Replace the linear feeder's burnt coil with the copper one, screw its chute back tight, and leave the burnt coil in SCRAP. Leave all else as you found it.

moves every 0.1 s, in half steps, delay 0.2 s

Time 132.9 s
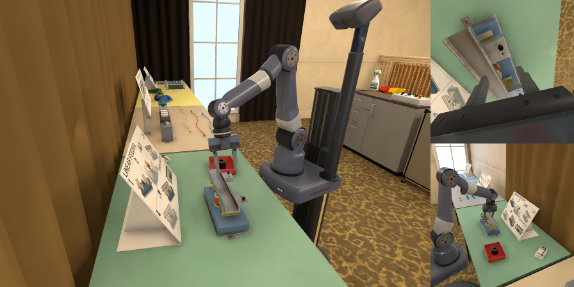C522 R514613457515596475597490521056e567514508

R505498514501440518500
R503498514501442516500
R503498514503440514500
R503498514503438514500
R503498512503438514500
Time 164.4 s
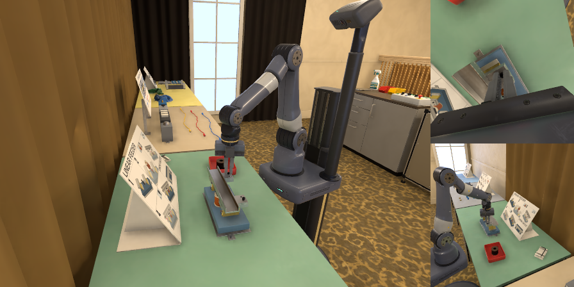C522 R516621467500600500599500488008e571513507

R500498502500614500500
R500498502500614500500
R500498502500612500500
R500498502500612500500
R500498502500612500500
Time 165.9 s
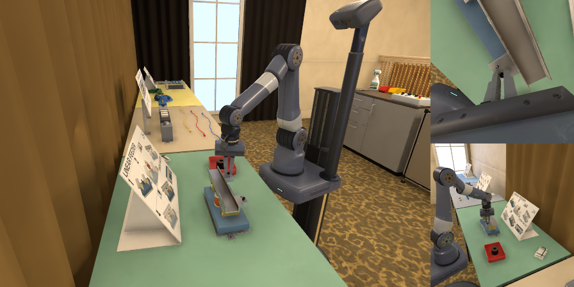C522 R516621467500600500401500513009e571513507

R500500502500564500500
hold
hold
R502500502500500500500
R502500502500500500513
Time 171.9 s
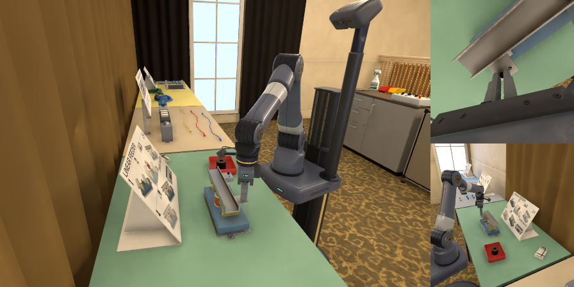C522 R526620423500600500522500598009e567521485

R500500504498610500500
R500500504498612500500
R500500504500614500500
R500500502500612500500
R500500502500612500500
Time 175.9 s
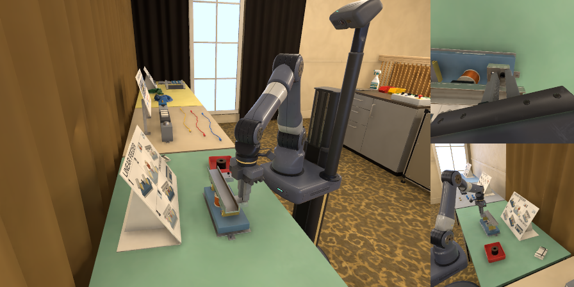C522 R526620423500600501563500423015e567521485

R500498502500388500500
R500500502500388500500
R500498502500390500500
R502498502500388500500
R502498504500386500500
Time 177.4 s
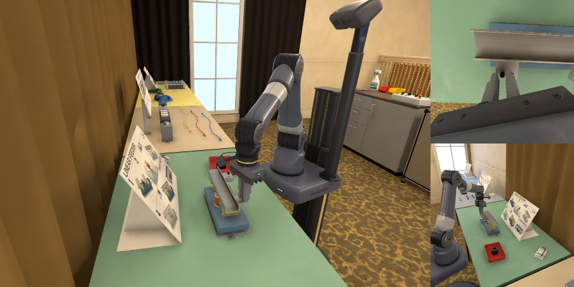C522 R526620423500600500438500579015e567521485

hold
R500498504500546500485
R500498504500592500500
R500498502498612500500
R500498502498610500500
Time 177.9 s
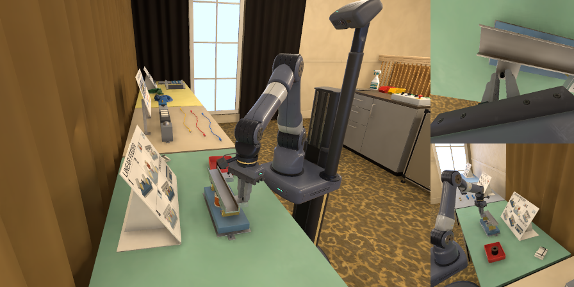C522 R526621423500600500439500580012e567521485

R500498502500612500500
R500498504500612500500
R500498504500612500500
R500498504500614500500
R500498504500612500500
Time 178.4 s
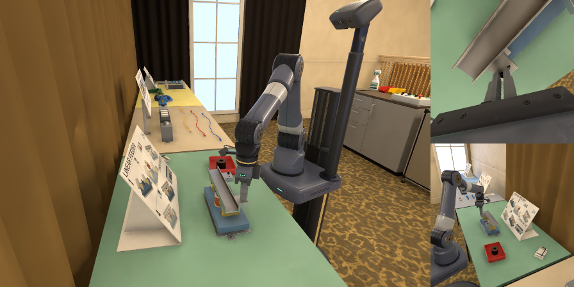C522 R526621423500600500538500592008e567521485

R500498504500612500500
R500498504500610500500
R500498504500612500500
R500498504498614500500
R500498504498612500500
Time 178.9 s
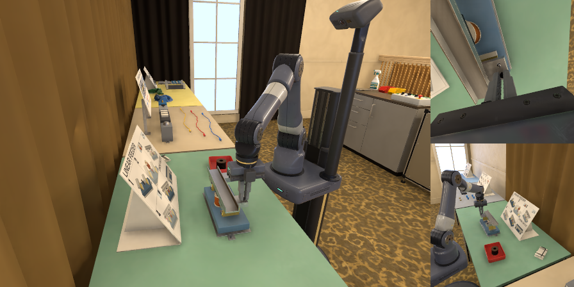C522 R526621423500600500599500513008e567521485

R500498504500612500500
R500498504500614500500
R500498504500612500500
R500498504500610500500
R500498504500612500500
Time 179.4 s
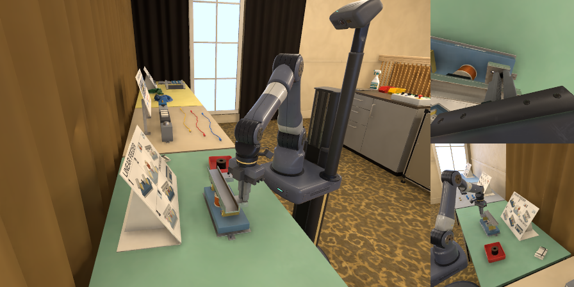C522 R526621423500600500560500420008e567521485

R500498504500612500500
R500498504500614500500
R500498504498612500500
R500498504498610500500
R500498504500612500500
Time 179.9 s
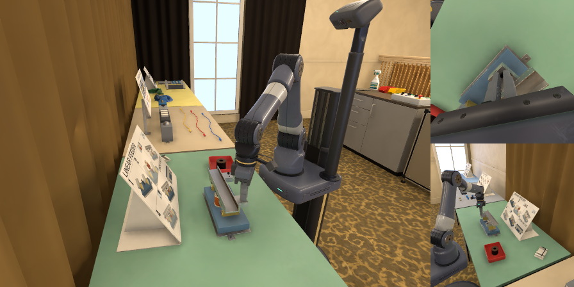C522 R526621423500600500461500408008e566521485

R500498504500612500500
R500498504500614500500
R500498504500612500500
R500498504500606500500
R500498504500568500500
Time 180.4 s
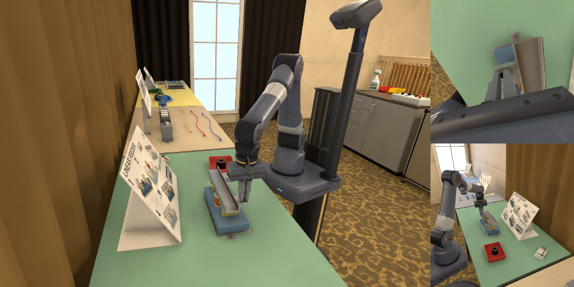C522 R526621423500600500401500487008e566521485

hold
hold
hold
R500498504500454500510
R500496504500406500507
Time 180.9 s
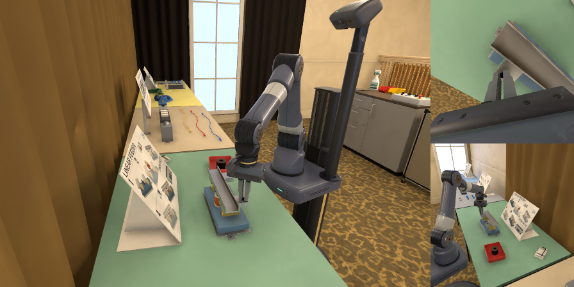C522 R526621423500600500407500537008e567521485

R500496502500388500500
R500498500500388500500
R502500502500388500500
R502500502500386500500
R500498502500388502500
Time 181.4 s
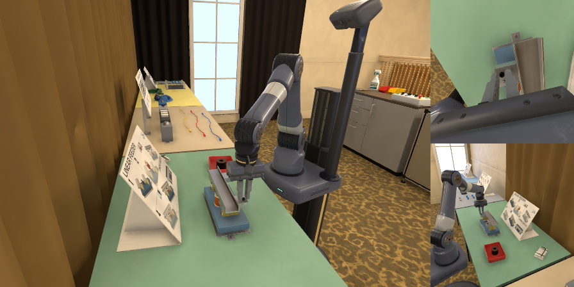C522 R526620423500600500407500463015e566521485

R500498502500390502500
R502498502500390500500
R500498502502388500500
R500500502502388500500
R500500502500388500500
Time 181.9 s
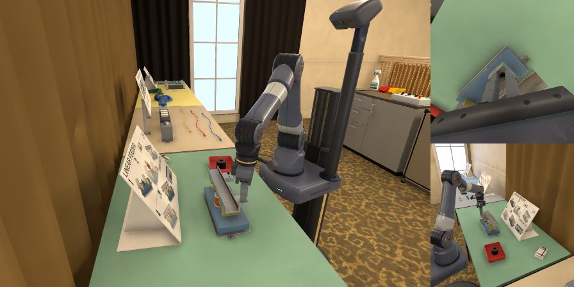C522 R526620423500600500486500401015e567521485

R500498502500388500500
R500498504500390500500
R502498502500388500500
R500498502500386500500
R500498502502390500500
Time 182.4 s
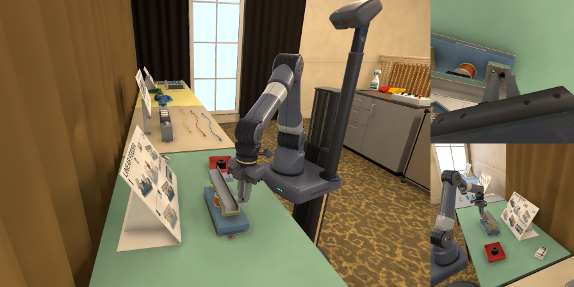C522 R526620423500600500578500438015e567521485

R500500502502390500500
R502500502500388500500
R500498502500388500500
R500498502500388500500
R500498502500390500500
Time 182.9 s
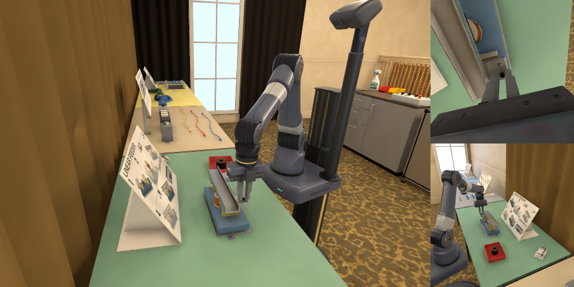C522 R526621423500600500593500537015e567521485

R500498504500386500500
R500498504500390500500
R500500502500388500500
R502500502500388500500
R502500502500390500500
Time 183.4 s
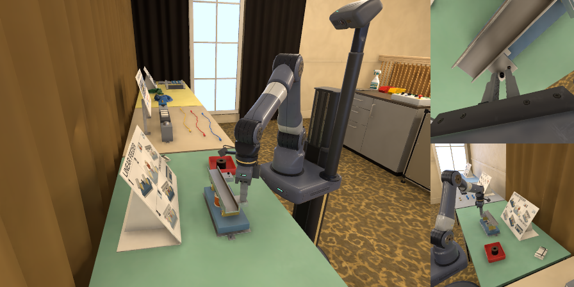C522 R526620423500600500514500599015e567521485

R500498502500396500500
R500500502500432500500
hold
hold
R500498502
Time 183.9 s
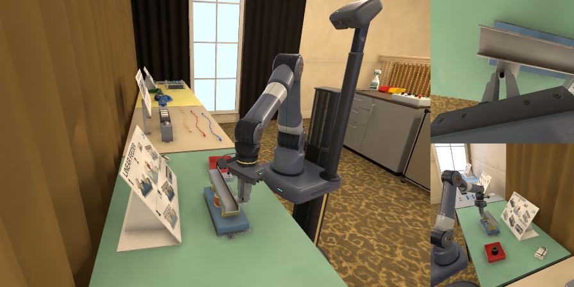C522 R526621423500600500431500572015e566521485

R500498502498508500485
R500498502498546500500
R500498502500588500500
R500498502500606500500
R500498502500610500500
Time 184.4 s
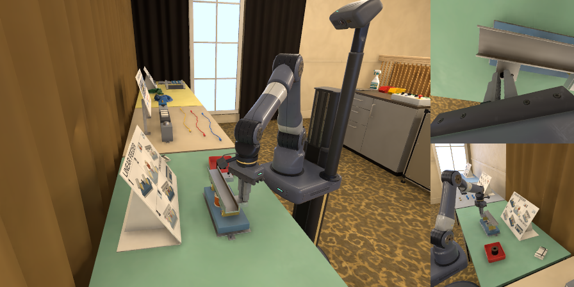C522 R526621423500600500441500581009e566521485

R500498502500614500500
R500498504500614500500
R500498504500612500500
R500498504500612500500
R500498504500612500500
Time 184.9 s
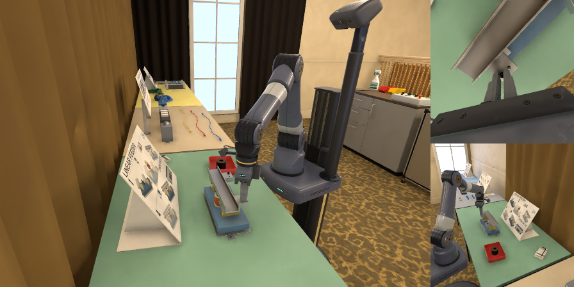C522 R526621423500600500539500592009e566521485

R500498504500612500500
R500498504500612500500
R500498504500610500500
R500498504500610500500
R500498504500614500500
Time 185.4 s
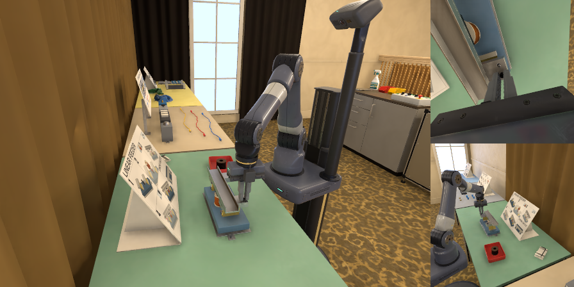C522 R526621423500600500599500512009e566521485

R500498504500612500500
R500498504500612500500
R500498502500612500500
R500498502500610500500
R500498502500612500500
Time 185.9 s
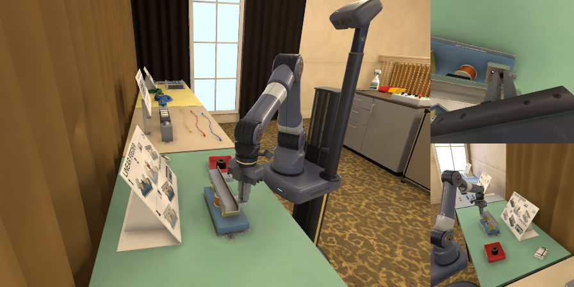C522 R526621423500600500560500420009e566521485

R500498502500612502500
R500498502500610502500
R500498502498610500500
R500498502498612500500
R500498502500612500500
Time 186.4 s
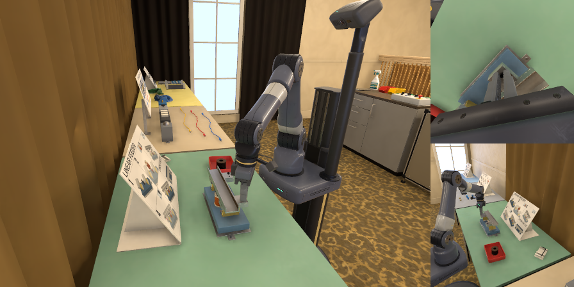C522 R526621423500600500462500408009e566521485

R500498502500614500500
R500498502500614500500
R500498502498612500500
R500498502498602502500
R500498502500566500500
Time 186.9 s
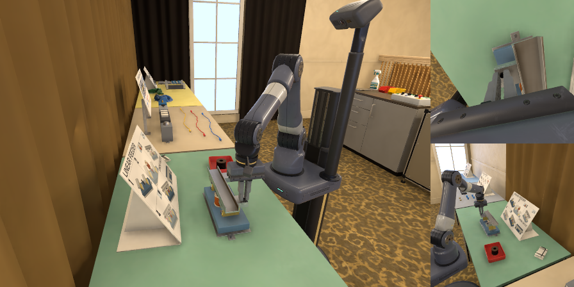C522 R526621423501600500401501488009e566521485

R500498502500524500500
hold
hold
R500496502500454500510
R500496502500406500506
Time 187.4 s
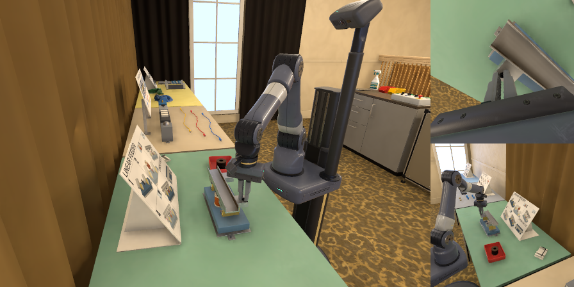C522 R526621423500600500407500536009e566521485

R500496502500388500500
R502498504500388500500
R502498504500390500500
R500498502500388500500
R500498502500386500500
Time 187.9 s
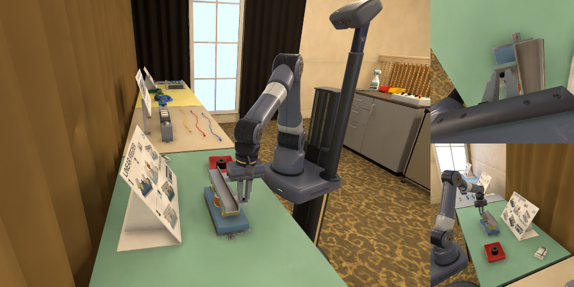C522 R526621423500600500407500463015e566521485

R500500502500388500500
R500498502500390500500
R500498502500390500500
R502498502500388500500
R502500502500388500500
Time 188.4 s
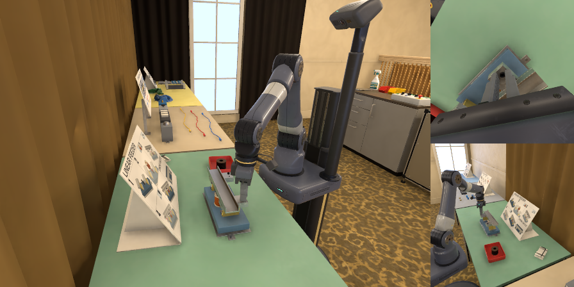C522 R526620423500600500485500401015e566521485

R500500502500386500500
R500498502500388500500
R500498502500388500500
R500498502500388502500
R500498504500390502500
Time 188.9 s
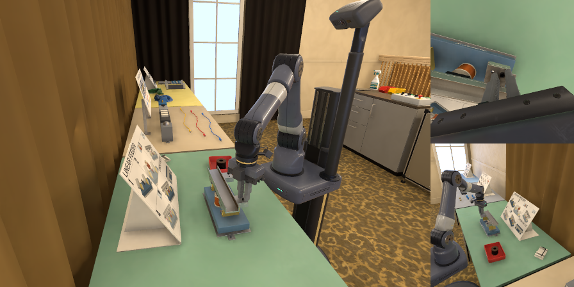C522 R526621423500600500578500438015e566521485

R500498504500388500500
R500500502502386500500
R500500502502386500500
R502498502500388500500
R500498502500388500500
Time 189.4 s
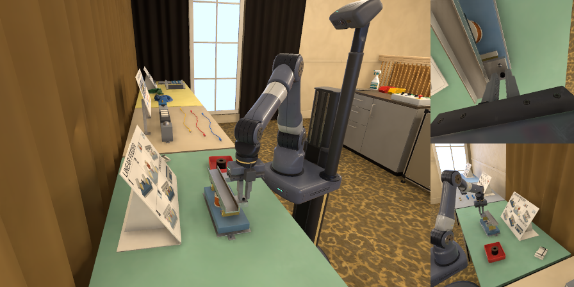C522 R526621423500600500593500537015e567521485

R500498502500390500500
R500498502500388500500
R500498502500388500500
R502500502500388500500
R502500502500388500500
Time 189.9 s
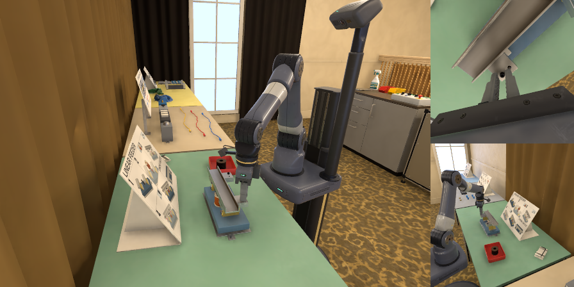C522 R526620423500600500514500599015e567521485

R500500502500396500500
R500500502500432500500
R500500502500476500500
hold
hold
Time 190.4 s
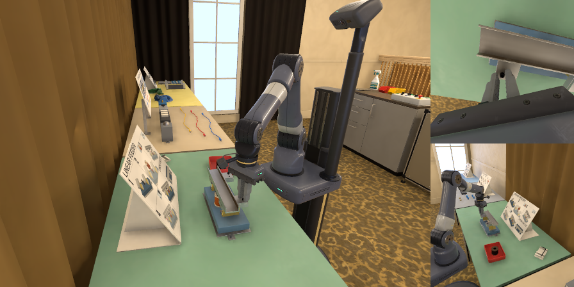C522 R526621423500600500431500572015e566521485

R500498504500548500485
R500498504498594500500
R500498502498612500500
R500498502500612500500
R500498502500610500500
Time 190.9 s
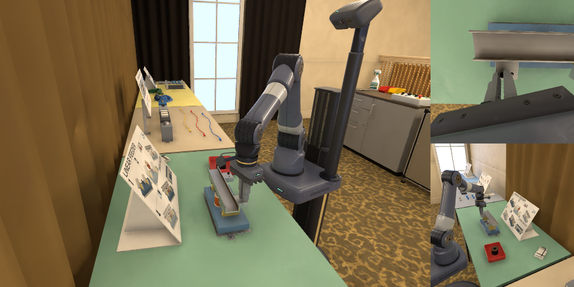C522 R526621423500600500457500590008e567521485

R500498502500612500500
R500498504500614500500
R500498504500614500500
R500498504500610500500
R500498504500610500500
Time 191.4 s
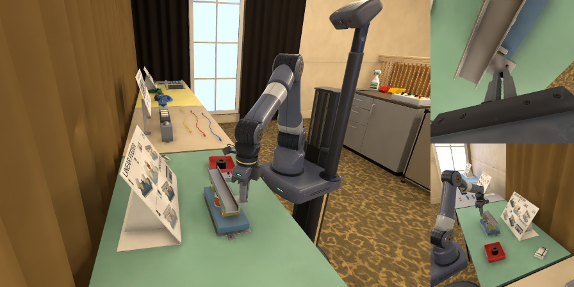C522 R526621423500600500557500582008e567521485

R500498504500612500500
R500500504500614500500
R500498504500612500500
R500498504500610500500
R500498504500610500500
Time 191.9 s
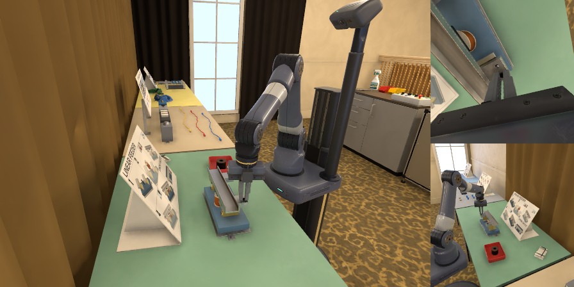C522 R526621423500600500600500491008e566521485

R500498504500610500500
R500500502500612500500
R500500502500614500500
R500498502498614500500
R500498504498612500500
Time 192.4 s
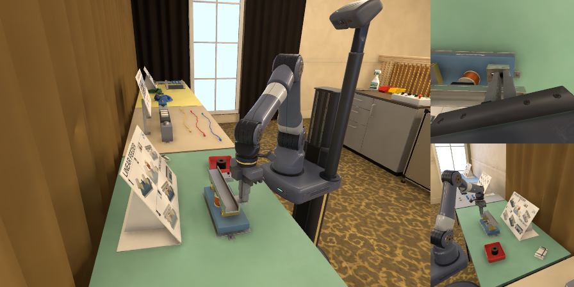C522 R526621423500600501544500410008e566521485

R500498504500610500500
R500498504500612500500
R500500502500612500500
R500500502500610500500
R500498502500612500500
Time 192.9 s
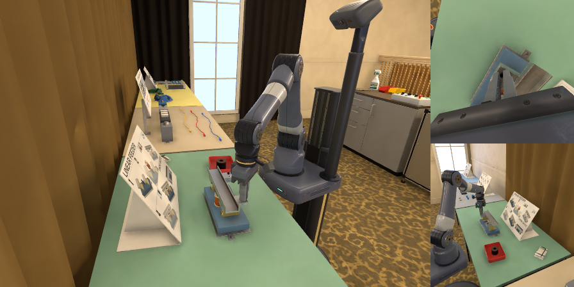C522 R526621423501600500443500418008e566521485

R500498502500612502500
R500498502500612502500
R500498502500606500500
R500498502500564500500
hold
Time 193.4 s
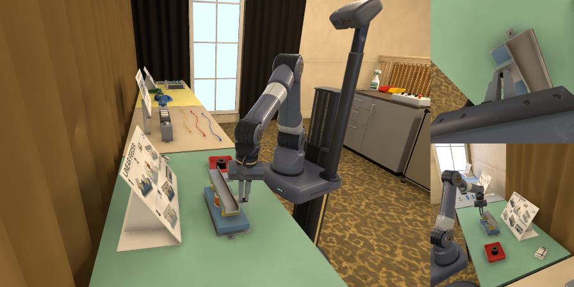C522 R526621423500600500400500509008e566521485

hold
hold
R500498502500454500510
R500496502500408500507
R500496504500392500500
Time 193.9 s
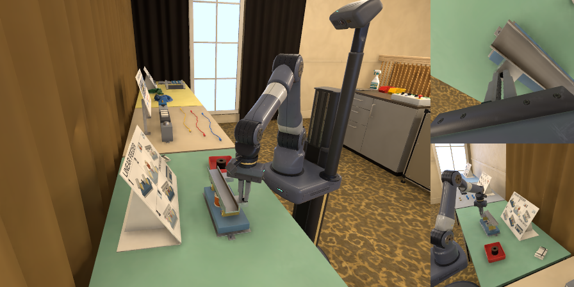C522 R526621423500600500407500536008e566521485

R502496504500390500500
R502498502500388500500
R500498502500388500500
R500500502500386500500
R500500502500386500500
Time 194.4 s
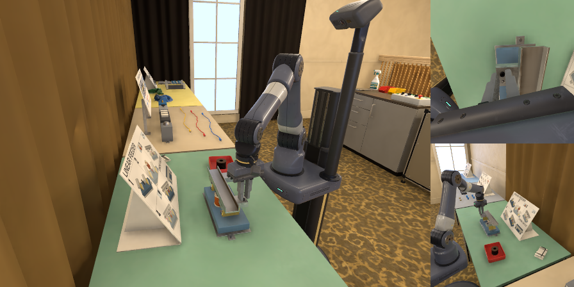C522 R526620423500600500417500445015e567521485

R500498502500386500500
R500498502500388500500
R500498502500388500500
R502500502502388500500
R502500504502390500500
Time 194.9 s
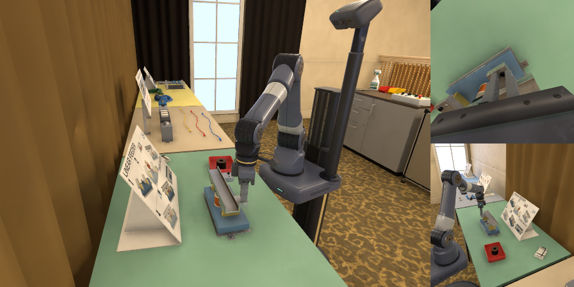C522 R526620423500600500506500400015e567521485

R500498502500388500500
R500498502500386500500
R500498502500388500500
R500498502500390500500
R500498502500388500500
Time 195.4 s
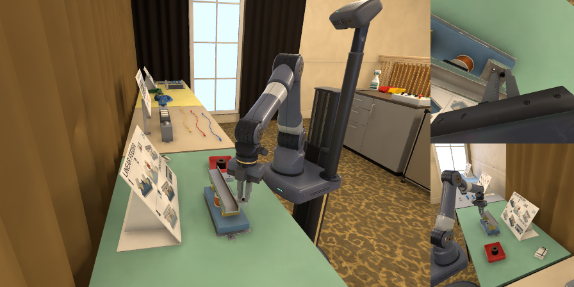C522 R526620423500600500590500456015e567521485

R500498502500388500500
R500500502500388500500
R500500504500390500500
R500498504500388502500
R502498502500386502500
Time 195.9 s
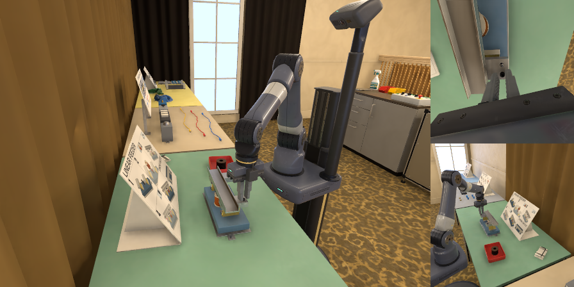C522 R526620423500600500583500555015e566521485

R502498502500388500500
R500500502502388500500
R500500502500388500500
R500500502500388500500
R500500502500396500500
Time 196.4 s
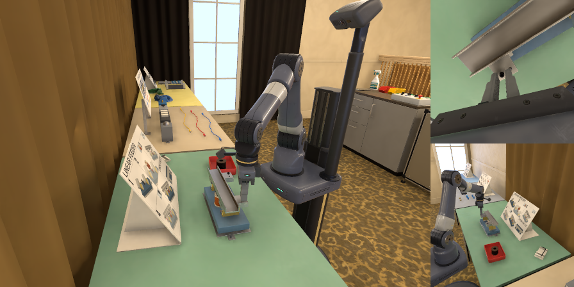C522 R526620423500600500494500600015e567521485

R500500502500434500500
hold
hold
hold
R502500502500546500497
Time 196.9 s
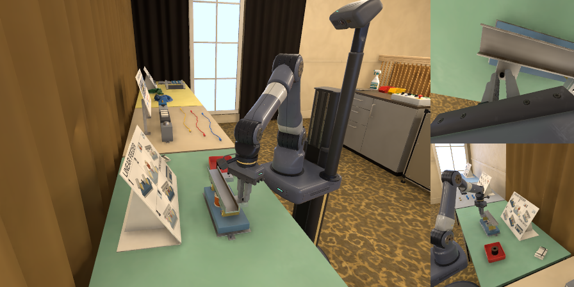C522 R526621423500600500430500571015e566521485

R502500502500592500497
R500498502500610500497
R500498502498612500500
R500498502500612502497
R500498502500612500500
